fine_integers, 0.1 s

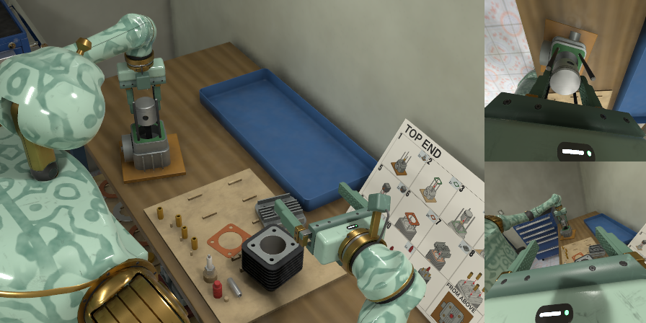R 423 -200 389, 24 97 -7, 97 -24 -9, 110. L 512 471 174, -1 0 -100, 90 -44 -1, 53. Base. Camera -153 -722 1109, 49 59 -64, 77 -64 -1
42296,-19974,38900,-14733,-10572,-12825,11000,51209,47065,17429,-26622,-16580,123,5263,0,0,0

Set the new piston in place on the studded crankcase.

42321,-19962,38895,-14733,-10570,-12822,11000,51186,46999,16679,-26738,-16484,155,4704,-21,-9,-4
